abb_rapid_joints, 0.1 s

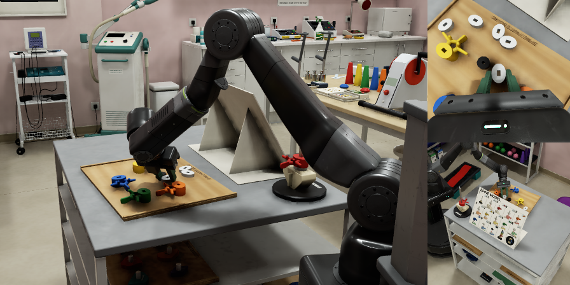R joints -57 54 77 -46 54 112, 536 420 33, 53 -25 -81, -42 -91 0, 32. Torso joints 460. Base. Camera -787 415 528, 95 -9 -29, -10 -100 0
MoveAbsJ [-57.4,54.2,76.6,-46.2,54.0,112.0], vmax, fine, tool0;
g_MoveTo 31.7;
Set_torso [459.7];
Set_base [0.0,0.0,0.0];

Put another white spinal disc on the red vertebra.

MoveAbsJ [-56.5,49.8,78.8,-46.1,53.1,107.3], vmax, fine, tool0;
g_MoveTo 21.5;
